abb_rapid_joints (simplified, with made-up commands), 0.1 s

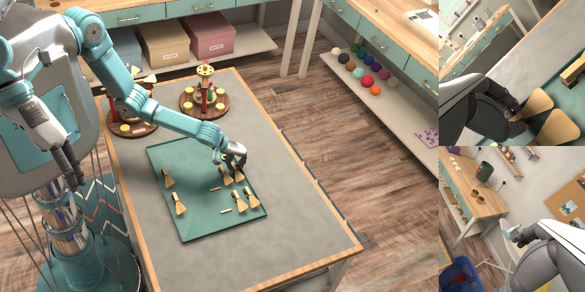R joints 112 29 -68 102 78 -109 73, 440 -115 615, 0 0 -100, 100 -8 0, 96, tips 15 -12 123, 21 106 124, 4 106 125. L joints 7 14 17 73 -17 -59 52, 402 509 34, 0 0 -100, -46 -89 0, 10, tips 15 -34 124, 24 -58 126, 6 -59 125. Torso joints 558. Base. Camera 966 -324 1208, -42 54 -73, 76 65 4
T_ROB_R: MoveAbsJ [111.7,28.7,-68.4,102.0,77.6,-108.8,72.6], v10, fine, tool0;
T_ROB_R: g_MoveTo 96.0;
T_ROB_R: Set_thumb [15.0,-12.0,123.1];
T_ROB_R: Set_index [21.2,105.6,124.3];
T_ROB_R: Set_middle [4.0,106.3,125.3];
T_ROB_L: MoveAbsJ [7.3,14.5,16.7,73.5,-16.7,-58.7,52.4], v10, fine, tool0;
T_ROB_L: g_MoveTo 9.9;
T_ROB_L: Set_thumb [15.2,-33.8,124.4];
T_ROB_L: Set_index [24.1,-58.4,125.7];
T_ROB_L: Set_middle [6.1,-59.0,125.3];
Set_torso [557.9];
Set_base [0.0,0.0,0.0];

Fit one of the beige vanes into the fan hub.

T_ROB_L: g_MoveTo 7.0;
T_ROB_L: Set_thumb [15.2,-36.8,123.4];
T_ROB_L: Set_index [23.9,-56.9,125.5];
T_ROB_L: Set_middle [6.1,-58.0,124.3];
Set_base [0.1,-0.2,0.0];
